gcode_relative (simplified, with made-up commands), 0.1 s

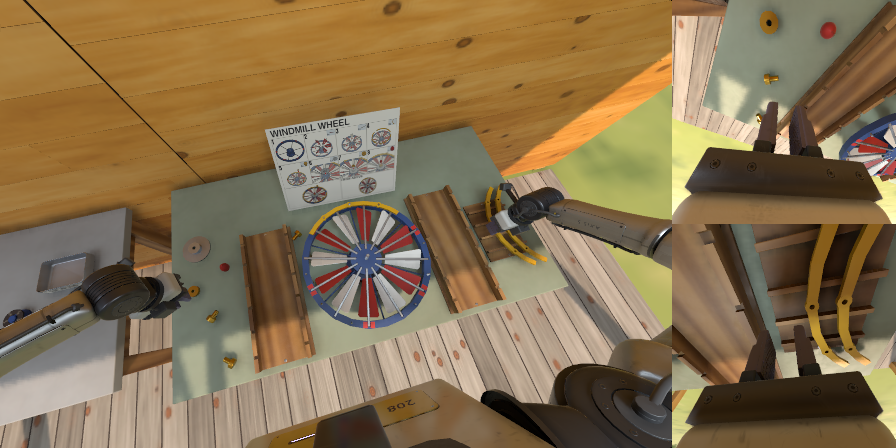R 337 -597 79, 0 1 -100, 1 -100 -1, 26. L 352 353 195, 0 -1 -100, 39 -92 1, 18. Base. Head -15 69. Camera 214 -14 800, 35 -9 -93, -26 -97 0

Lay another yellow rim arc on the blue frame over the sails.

T1 G91 G1 X-4.5 Y-10.2 Z-6.8 A0.0 B-0.4 C2.0 S26.1
